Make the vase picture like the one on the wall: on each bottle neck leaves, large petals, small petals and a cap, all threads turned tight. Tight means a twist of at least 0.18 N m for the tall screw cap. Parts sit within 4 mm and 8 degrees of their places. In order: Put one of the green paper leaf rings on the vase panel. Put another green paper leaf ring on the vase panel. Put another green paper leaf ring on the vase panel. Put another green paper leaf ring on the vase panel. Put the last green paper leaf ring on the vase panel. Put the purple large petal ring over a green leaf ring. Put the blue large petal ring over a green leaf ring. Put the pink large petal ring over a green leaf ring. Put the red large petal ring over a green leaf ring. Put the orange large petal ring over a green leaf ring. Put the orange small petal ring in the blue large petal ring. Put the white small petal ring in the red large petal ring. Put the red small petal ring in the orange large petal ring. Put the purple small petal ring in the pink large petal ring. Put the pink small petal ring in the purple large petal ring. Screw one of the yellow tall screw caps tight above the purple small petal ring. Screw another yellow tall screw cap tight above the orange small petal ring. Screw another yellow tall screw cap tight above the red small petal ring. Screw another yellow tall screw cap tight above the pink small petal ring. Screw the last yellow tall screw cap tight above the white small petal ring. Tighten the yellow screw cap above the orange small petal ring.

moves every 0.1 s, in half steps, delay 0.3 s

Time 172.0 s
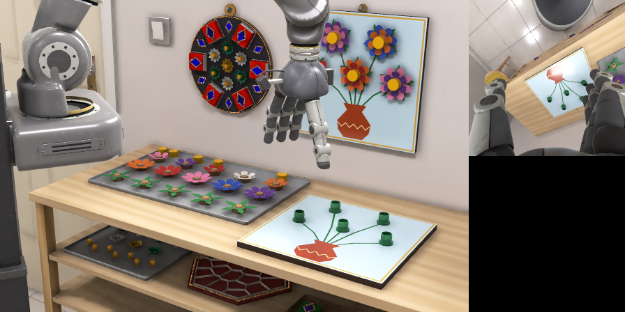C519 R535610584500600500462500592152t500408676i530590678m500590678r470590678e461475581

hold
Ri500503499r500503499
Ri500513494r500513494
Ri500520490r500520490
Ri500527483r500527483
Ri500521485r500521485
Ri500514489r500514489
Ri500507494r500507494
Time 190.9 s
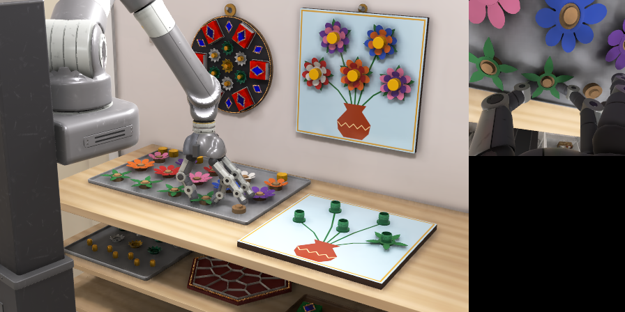C519 R482676680500600492594497467036t500468676i530619662m500528678r470620661e429526670

R529442489500494500500e499464483
R550446483500490500500i500499501r500498501
R573460476500486500500
R590476471500486500500
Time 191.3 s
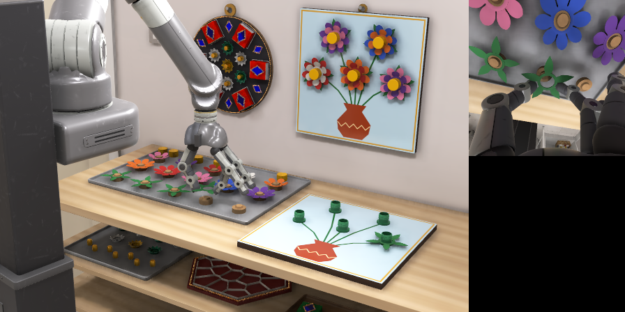C519 R484668679501600492595497469036t500469676i530615665m500528678r470616664e427521667

R597490469499486502500i500501499
R595498468497484501500
R595500468498484499500
R597500469501484498500i500499500
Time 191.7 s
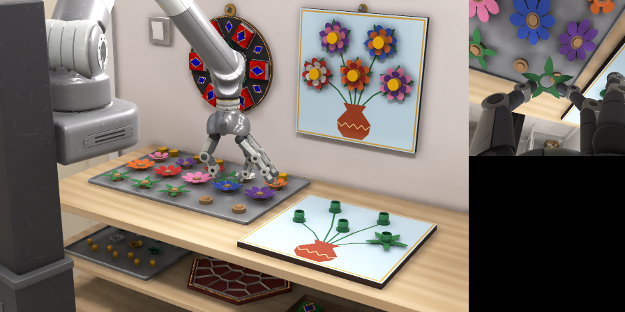C519 R501660674502600493598497478036t500469676i530615665m500528678r470614665e436515664

R595500468503486499500e568518485
R595500468501486498500
R594500470501484498500
R594500470500484500500
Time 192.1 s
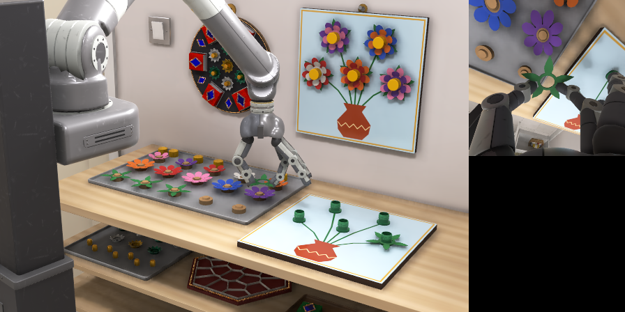C519 R523660667502600492600497491036t500469676i530614665m500528678r470614665e453518661

R595500468500484500500
R595500468501484498500
R595498468501486498500
R595498468501486498500
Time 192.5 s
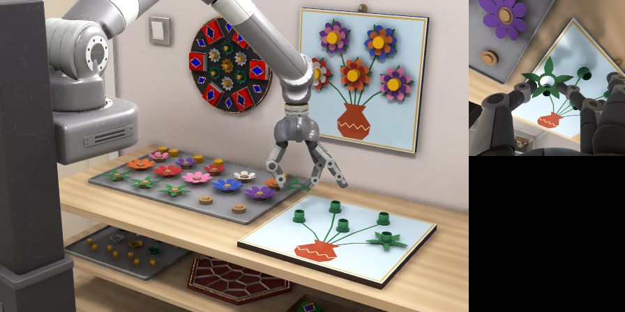C519 R544660660503600493600498503036t500469676i530614665m500528678r470614665e468523656

R595500468503484499500
R595502468501484498500
R595502468501486498500
R587506472501486498500e555556461
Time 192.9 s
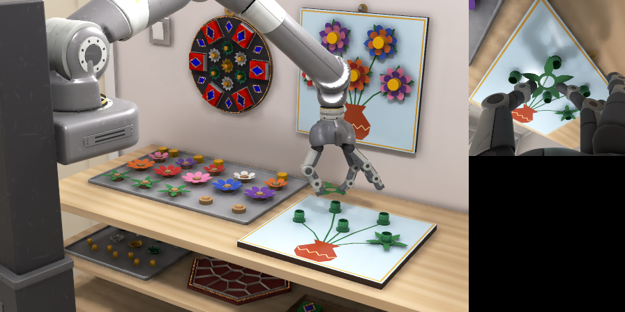C519 R566660653504600493599497515036t500469676i530614665m500528678r470614665e483530649

R580514476501484498500e549560461
R561522480501484498500e544556462
R543528485503484499500e532546468
R524526491501486498500
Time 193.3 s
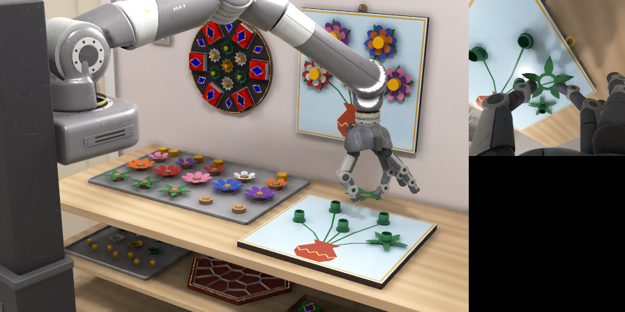C519 R586661646505600493596497527036t500469676i530614665m500528678r470614665e497541639

R511520497501490498500
R504514501501494498500
hold
hold
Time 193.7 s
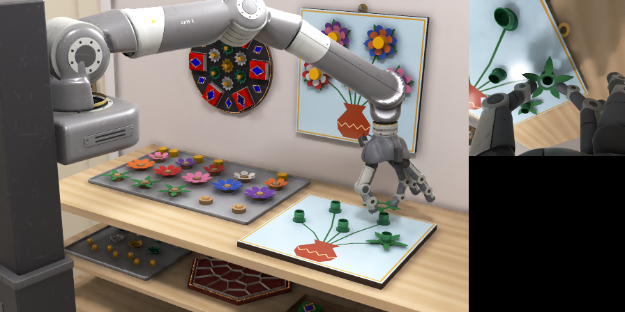C519 R595667643505600494593497538036t500469676i530614665m500528678r470614665e504552632

hold
hold
hold
R501504496
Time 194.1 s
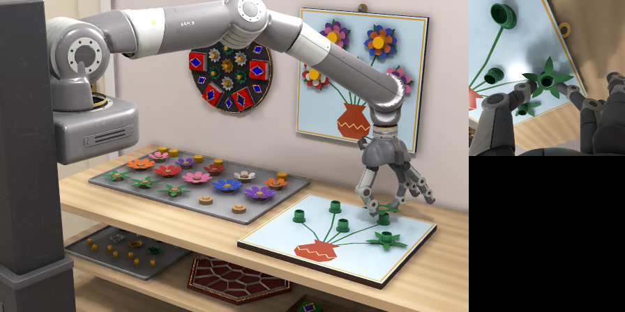C519 R595668643506600494592497539036t500469676i530614665m500528678r470614665e504554632

R503506492500498500500
R501508490
R503506491500498500500
R502506494
R501506498
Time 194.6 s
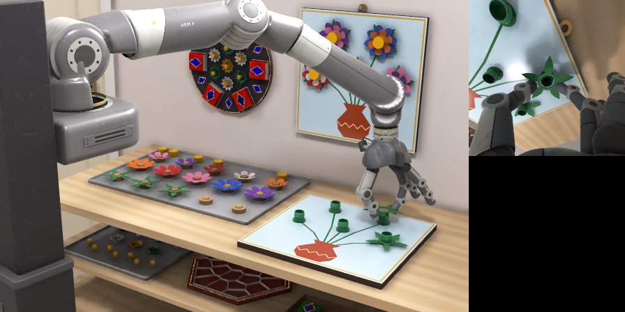C519 R595669642506600494592497540036t500469676i530614665m500528678r470614665e505554632

R500508500
R499510502
R499510502
R500510500
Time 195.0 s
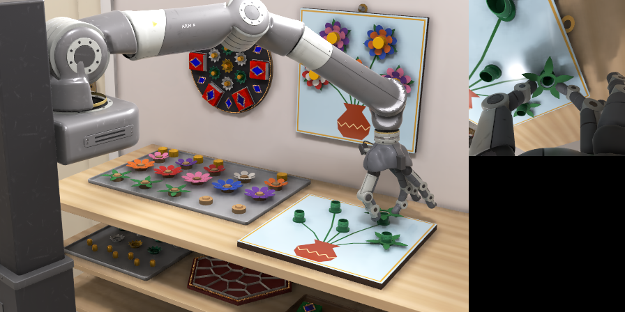C519 R596670641506600494591497541036t500469676i530614665m500528678r470614665e505555631

R500510500
R500510500
hold
hold
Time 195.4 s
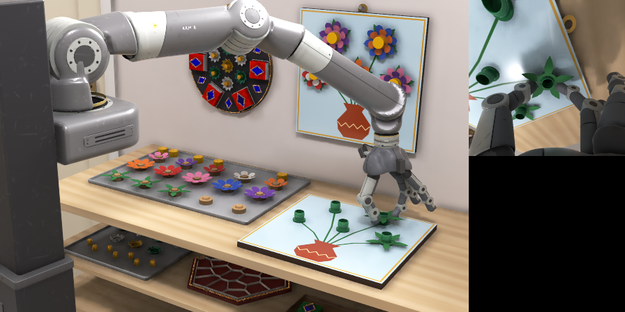C519 R596673641506600494591497541036t500469676i530614665m500528678r470614665e506557630

hold
Rt500502500
R500500500t500501500m500499500
Rt500499500m500501500
Rt500498500m500502500
Rt500496500m500503500
Rt500495500m500504500
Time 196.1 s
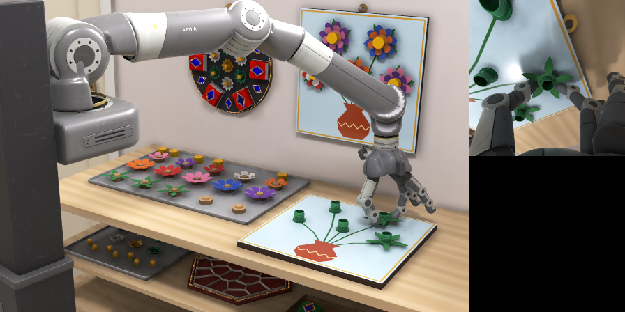C519 R596674641506600495591497541036t500469676i530614665m500528678r470614665e506558630

Rt500489500i500505496m500511500r500505496
Rt500489500i500508494m500508500r500508494
Rt500490500i500508494r500508494
Rt500493500i500506496r500506495
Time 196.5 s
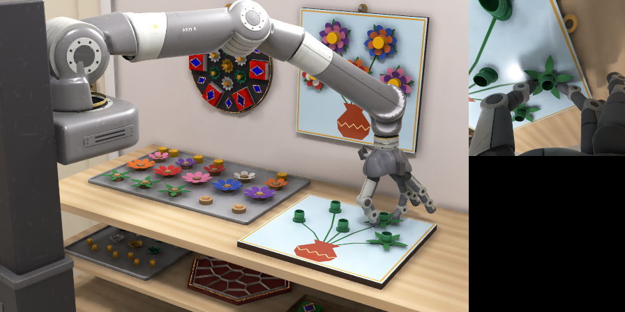C519 R596674641506600495591497541042t500466676i530614665m500531678r470614665e506558630

hold
R500492500r500502498
R498482499t500499500i500501499
R498468499t500504500r500501499
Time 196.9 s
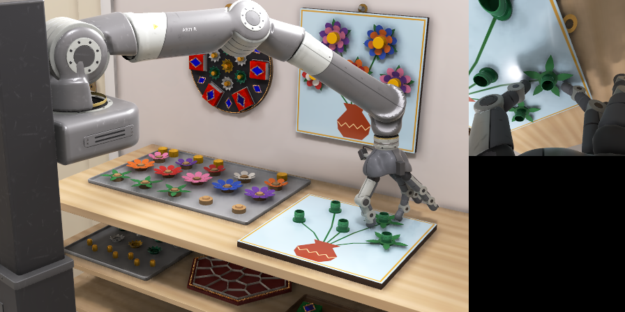C519 R596674641506600495591497541060t500455676i530623658m500539678r470622659e506558630

R496456501t500505500
R477450511500506500500
R453452522502514501500
R429468531502524501500
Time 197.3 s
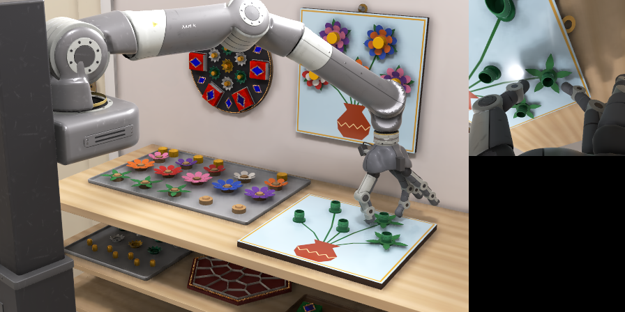C519 R595670641506600495591497541062t500454676i530624657m500539678r470624657e505554631

R412484536502530501500
R405496538500530500500
R404498540500530500500e434462554
R406500540501532503500e432472551
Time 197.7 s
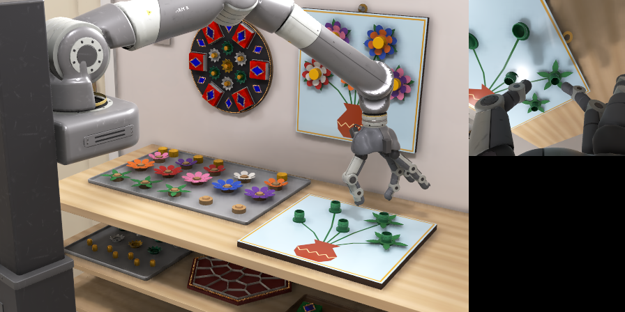C519 R586660645506600496595496531058t500458676i530625657m500539678r470624657e498540637

R406500540501532503500e435474544
R407500538500530500500
R404500540500530500500
R406500540502530501500
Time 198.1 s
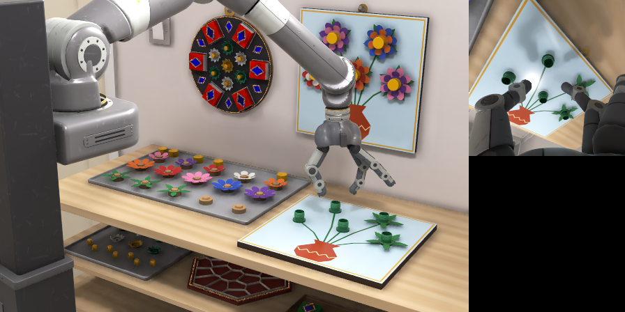C519 R564660654505600496600495507058t500458676i530625657m500539678r470624657e483530649

R407502538502530501500
R406500540501530503500
R406500540501530503500e423490529
R406500540502530501500
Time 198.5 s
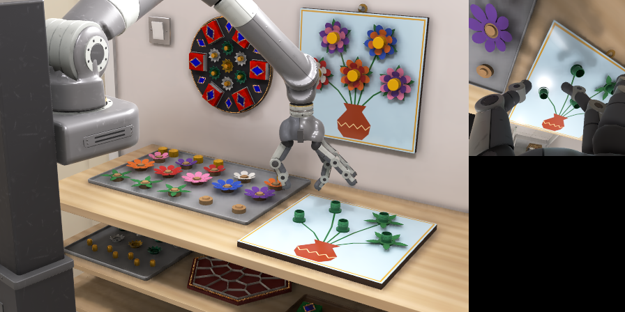C519 R543660663505600496598494482058t500458676i530625657m500539678r470624657e468524657

R406500540500530500500
R404500540500530500500
R405502538502530501500
R406500540502530501500
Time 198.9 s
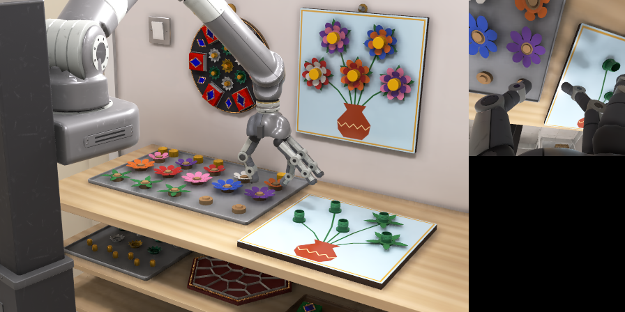C519 R522660672504600496591495459058t500458676i530625657m500539678r470624657e450521663

R406500540501530503500
R404500540499530502500e413508507
R407500538500532500500e410512504
R407504538502530501500e416510499
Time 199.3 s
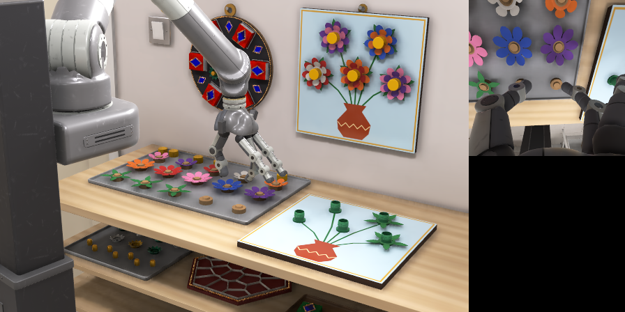C519 R501660681503600497579495439058t500458676i530625657m500539678r470624657e432520667

R409508539502530501500
R419516534500530500500
R432524528500530500500
R455530521502530501500
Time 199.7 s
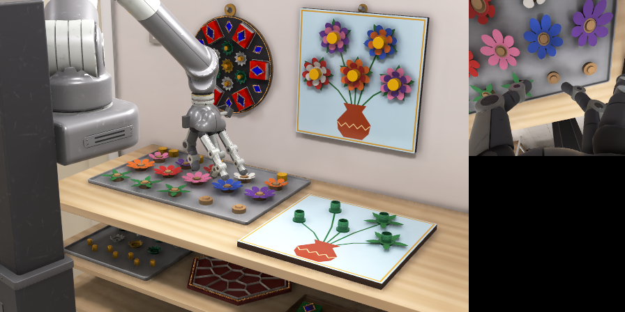C519 R480660690502600497561496421058t500458676i530625657m500539678r470624657e412522667

R475534511502530501500
R488528504502524501500
R495520503502514501500
R500510500500506500500
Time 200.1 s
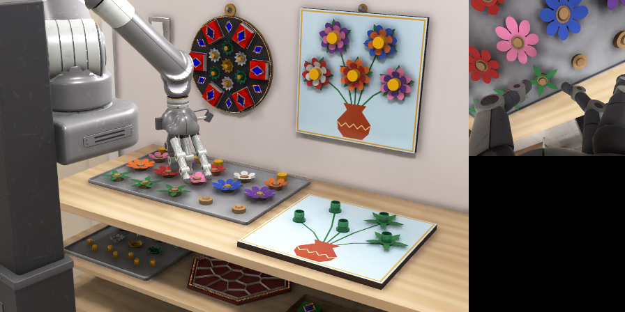C519 R465665696502600496541496409058t500458676i530625657m500539678r470624657e399528667

hold
R500498500
hold
hold
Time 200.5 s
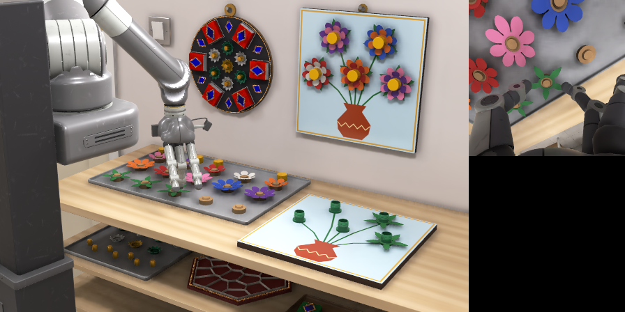C519 R463670697501600497529497404058t500458676i530625657m500539678r470624657e398532669

hold
R502506501t500505500m500495500
R502510501500502500500
R503516499t500505500
R503518499i500498502m500496499r500499502
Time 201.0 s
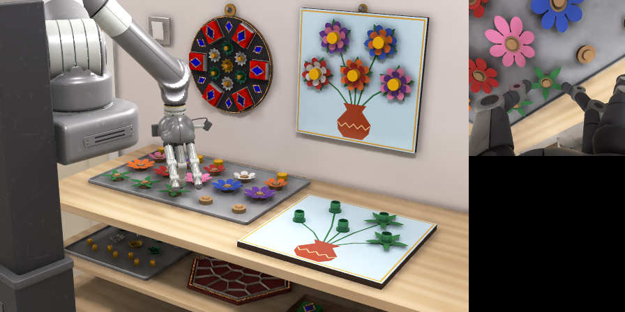C519 R463670697501600497529496404058t500458676i530625657m500539678r470624657e398532668

R503520499i500499500m500499500r500501500
R500522500
R500518500i500501499
R500512500r500499501
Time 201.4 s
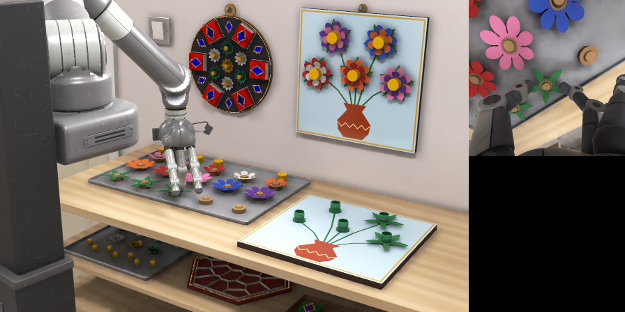C519 R463673697501600497528496404048t500463676i530625657m500534678r470625657e399534669

R500506500
hold
hold
Rt500505500m500494500
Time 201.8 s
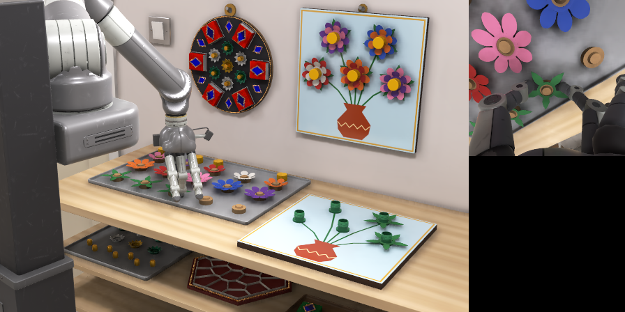C519 R463677697501600497528496404047t500463676i530625656m500534678r470625657e400537671

hold
Rm500494500
Rt500505500m500494500
Rm500494500
R501502498499500502500t500501500i500499501m500497499
